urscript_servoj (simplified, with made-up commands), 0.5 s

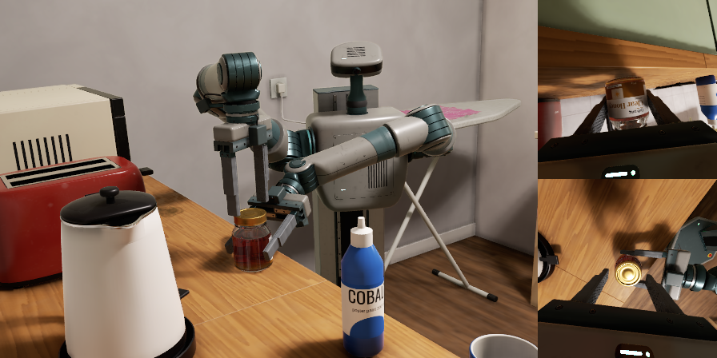R joints 130 28 -129 49 -54 100 142, 715 -382 137, 0 0 -100, -77 64 0, 85. L joints 109 -18 -108 71 -142 46 -88, 723 -387 40, 77 -54 -34, 57 82 0, 79. Torso joints 595. Camera 1821 -420 500, -96 7 -27, 9 99 -6
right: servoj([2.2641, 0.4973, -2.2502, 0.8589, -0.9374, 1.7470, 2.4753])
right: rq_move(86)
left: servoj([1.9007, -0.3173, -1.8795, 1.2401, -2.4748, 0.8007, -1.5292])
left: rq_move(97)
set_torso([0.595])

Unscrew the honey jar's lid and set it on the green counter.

right: servoj([2.2622, 0.5219, -2.2520, 0.9295, -0.9432, 1.7060, 2.5107])
left: servoj([1.8997, -0.3182, -1.8805, 1.2387, -2.4739, 0.7993, -1.5304])
left: rq_move(118)
